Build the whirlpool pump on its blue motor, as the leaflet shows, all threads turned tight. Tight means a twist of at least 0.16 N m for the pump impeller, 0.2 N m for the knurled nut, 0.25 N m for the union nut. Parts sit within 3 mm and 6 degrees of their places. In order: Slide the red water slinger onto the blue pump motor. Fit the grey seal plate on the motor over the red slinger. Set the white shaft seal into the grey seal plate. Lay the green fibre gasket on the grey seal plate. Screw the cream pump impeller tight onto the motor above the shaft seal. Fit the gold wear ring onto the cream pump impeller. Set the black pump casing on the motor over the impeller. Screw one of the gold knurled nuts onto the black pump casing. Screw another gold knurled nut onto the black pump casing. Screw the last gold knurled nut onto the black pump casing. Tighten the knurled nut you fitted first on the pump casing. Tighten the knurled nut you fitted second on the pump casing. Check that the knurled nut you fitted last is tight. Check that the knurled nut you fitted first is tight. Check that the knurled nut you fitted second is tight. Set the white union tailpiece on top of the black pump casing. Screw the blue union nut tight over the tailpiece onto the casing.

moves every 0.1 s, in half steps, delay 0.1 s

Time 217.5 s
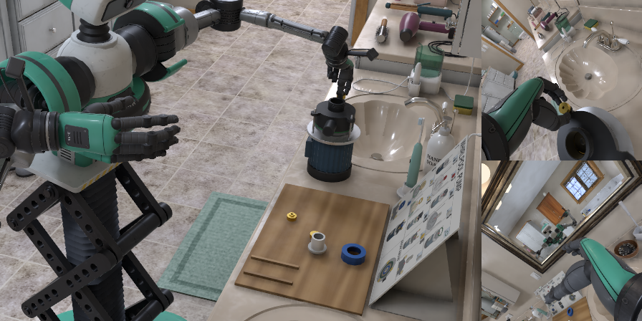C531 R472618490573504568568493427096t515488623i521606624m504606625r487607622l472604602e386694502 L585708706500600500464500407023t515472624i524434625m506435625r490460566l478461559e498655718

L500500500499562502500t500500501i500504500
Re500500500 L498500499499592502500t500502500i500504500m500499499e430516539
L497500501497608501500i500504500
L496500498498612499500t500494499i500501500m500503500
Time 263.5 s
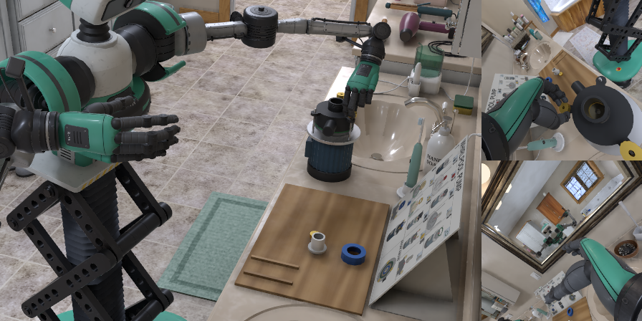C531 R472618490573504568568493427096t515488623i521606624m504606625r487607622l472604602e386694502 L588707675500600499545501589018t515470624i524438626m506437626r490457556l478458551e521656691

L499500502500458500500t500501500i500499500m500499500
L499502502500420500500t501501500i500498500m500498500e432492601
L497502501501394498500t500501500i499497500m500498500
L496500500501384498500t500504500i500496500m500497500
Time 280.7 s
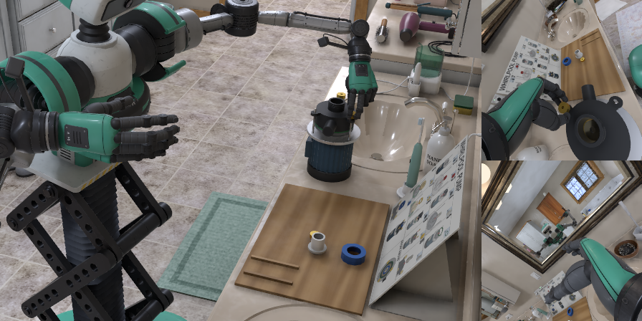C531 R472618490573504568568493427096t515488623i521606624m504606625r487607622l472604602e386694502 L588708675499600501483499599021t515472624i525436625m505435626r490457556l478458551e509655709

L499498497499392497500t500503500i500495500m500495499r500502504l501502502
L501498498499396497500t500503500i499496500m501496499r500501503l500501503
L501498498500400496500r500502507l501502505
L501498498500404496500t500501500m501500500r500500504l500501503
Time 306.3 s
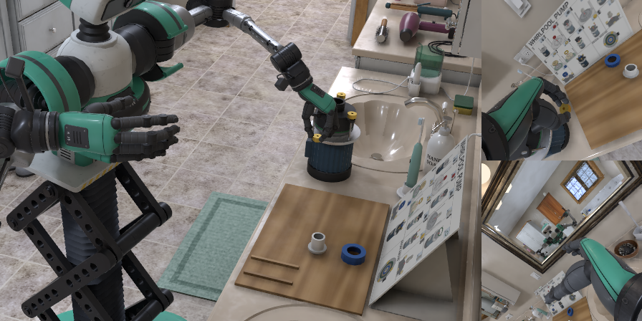C531 R472618490573504568568493427096t515488623i521606624m504606625r487607622l472604602e386694502 L563709648501600502405501532016t516471624i524441625m506438625r490457556l478458551e491654723

L505450603502512501500e424502530
L505462607502514501500e431504522
L505478607502514501500t500480493i497510496
L506492596500510500500
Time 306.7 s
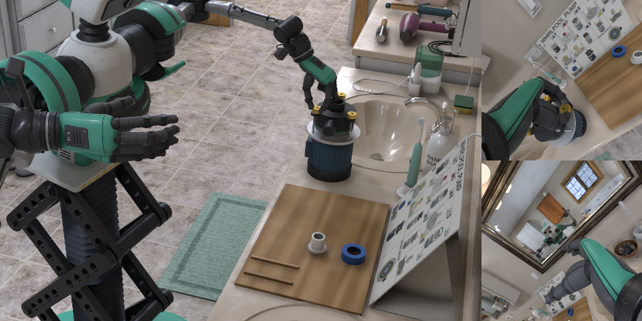C531 R472618490573504568568493427096t515488623i521606624m504606625r487607622l472604602e386693502 L564699672502600503409500542016t516471624i524441625m506438625r490457556l478458551e472653730

L505510574502508501500
L503522543
L499528517
L498518504
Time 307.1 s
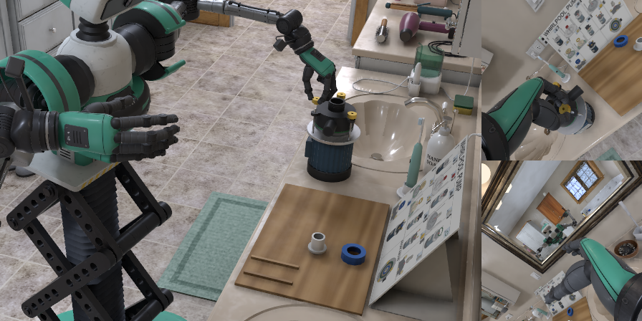C531 R472618490573504568568493427096t515488623i521606624m504606625r487607622l472604602e386693502 L564702682501600503411500545016t515471624i523441625m506438625r490457556l478458551e468653731

hold
hold
L499504497
L499510497498500499500
L498514499
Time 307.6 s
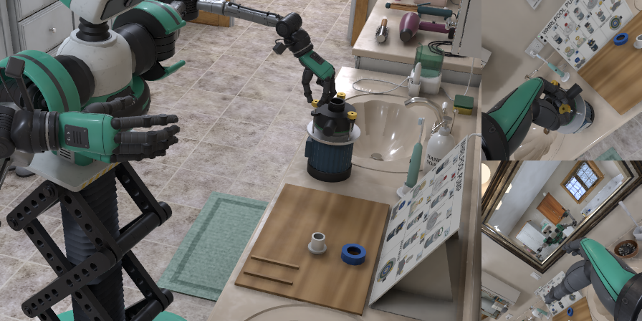C531 R472618490573504568568493427096t515488623i521606624m504606625r487607622l472604602e386693502 L564704683502600503411500545016t515471624i523441625m506438625r490457556l478458551e467653731

L497514501500504500500
L498510499501520498500
L498504499500540500500e507512499
L498500499500566500500
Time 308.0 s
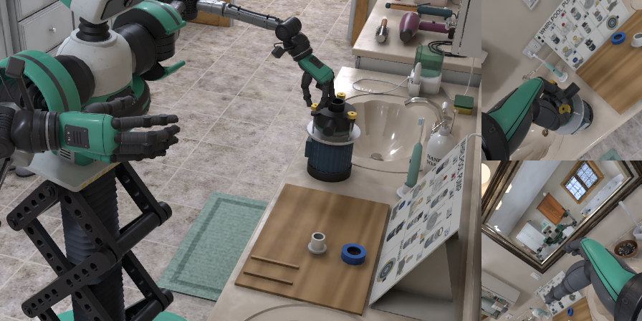C531 R472618490573504568568493427096t515488623i521606624m504606625r487607622l472604602e386693502 L564706682502600503413501549016t515471624i523441625m506438625r490457556l478458551e467653731

L498498499500588500500
L496498500500600500500
L496498500500604500500
L497498501500606500500
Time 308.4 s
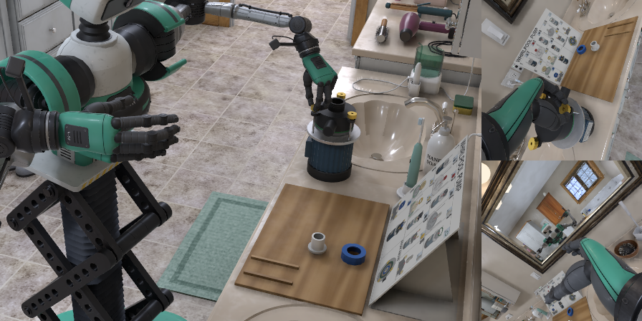C531 R472618490573504568568493427096t515488623i521606624m504606625r487607622l472604602e386693502 L563707683504600502452500588016t515471624i523441625m506438625r490457556l478458551e473656730

L497498501500606500500t501480494i499508497m500511495
L497498501500604500500
L497498501502604501500
L497498503503606499500
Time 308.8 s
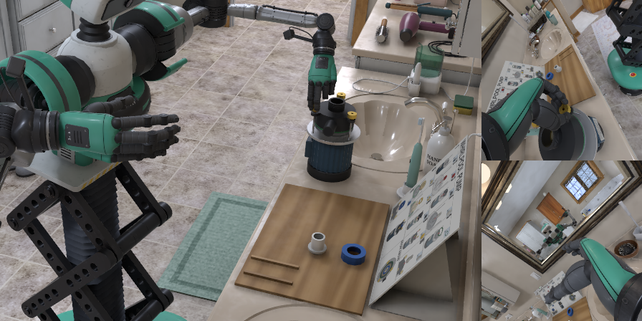C531 R472618490573504568568493427096t515488623i521606624m504606625r487607622l472604602e386693502 L563707683505600498532500595016t515472624i523442625m506439625r490457556l478458551e494655721

L497498503503602499500
L497496501502568501500
hold
L497496501502506501500
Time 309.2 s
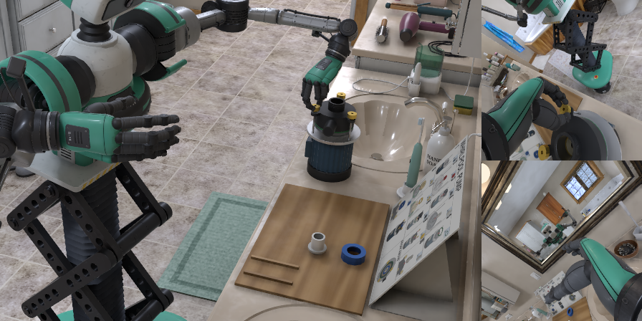C531 R473618490573504568568493427096t515488623i521606624m504606625r487607622l472604602e386693502 L563707683504600496577500563016t516472624i523442625m506439625r490457556l478458551e503654715

hold
Lt500478493
L498498499t500482495i499506498m500508496
L502500501504496502500t500493499i500502500m500503499
L506500501507494505500t500501500i500499500m500499500
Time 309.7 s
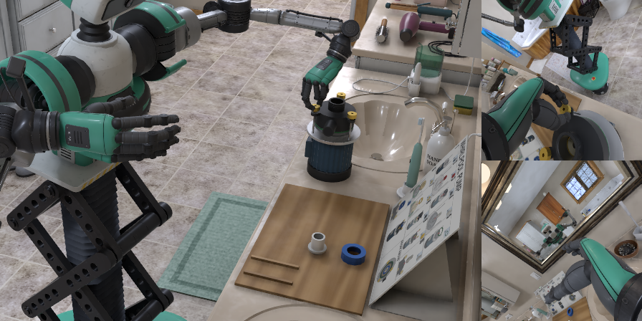C531 R472618490573504568568493427096t515488623i521606624m504606625r487607622l472604602e386693502 L563707683503600496579500561016t516472624i523442625m506439625r490457556l478458551e503654714

L506502501507492505500i500499500m500499500
L504502502504484502500t500503499i499499499m500499499
L502502501501450498500t500503500i499499500m500499500
L502502501501412498500t500505500i500495500m500496500r500500501l500500501
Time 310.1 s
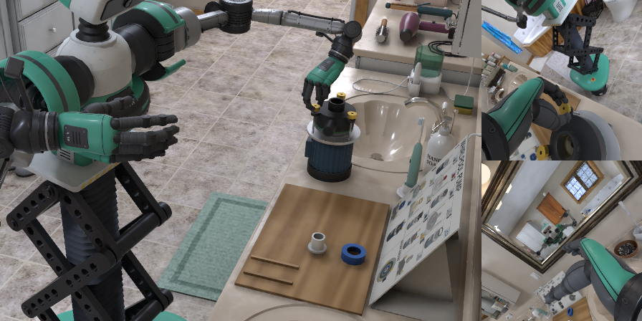C531 R472618489573504568568493427096t515488623i521606624m504606625r487607622l472604602e386693502 L563707683501600499575500566021t516473624i524439625m506436625r490457556l478458551e505654713

L499502502500388500500t500503500i500491500m500494500r500502503l501502503
Re500500500 L499500502498382499500t499501500i500491499m500494500r500503504l501502505e405512557
L498500499498382499500m500497500r500502507l500501503
L498500495496382498500i500499500l500501502
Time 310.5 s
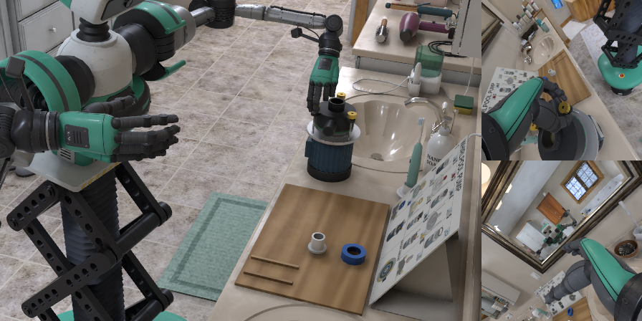C531 R472618490573504568568493427096t515488623i521606624m504606625r487607622l472604602e386694502 L564707684501600501516499599032t516477624i523431625m506430625r490459559l479460554e490655723

L496500498498384499500m500501500r500500504l500500502
L496498498499388497500i500502501r500500502
L497498497499396497500r500500502l500500502e434486515
L497498497499402497500l500500502
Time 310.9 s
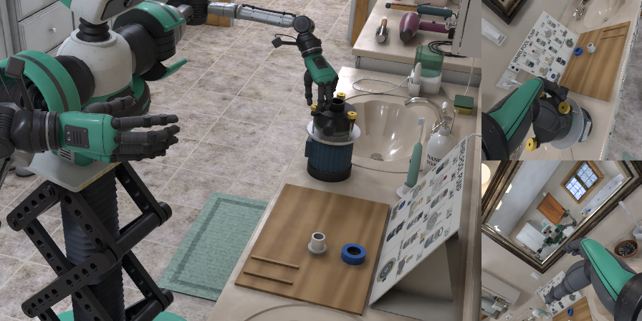C531 R472618490573504568568493427096t515488623i521606624m504606625r487607622l472604602e386694502 L563707683500600500440500580032t515477624i523429625m506430625r490460565l478460557e472655730

L497498497499408497500
L497500497500410500500e488492503
L497498497500412500500l501500501
L501496498501404498500e528508497
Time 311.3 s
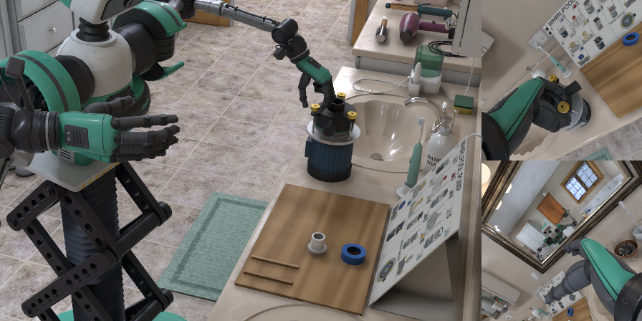C531 R472618490573504568568493427096t515488623i521606624m504606625r487607622l472604602e386693502 L562708683500600499403500526032t515477624i523430626m506430625r490460566l478460559e465652731

L500500500501394498500
L503500499500386500500
L503498499502382501500
L504498502504382502500
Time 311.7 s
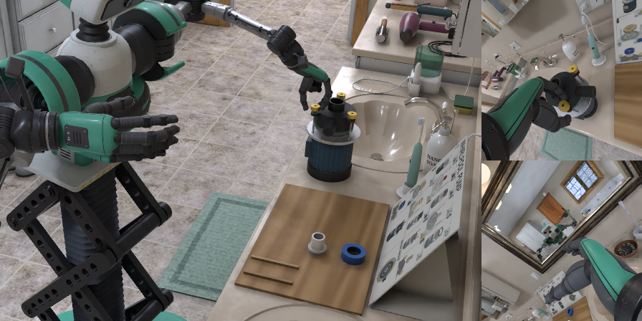C531 R472618490573504568568493427096t515488623i521606624m504606625r487607622l472604602e386693502 L563707683501600498415500447032t515477624i523430626m506430625r490460566l479460559e480653727

L504498502504384502500
L502498501502412501500
L501498498502456501500
L498500499501488503500
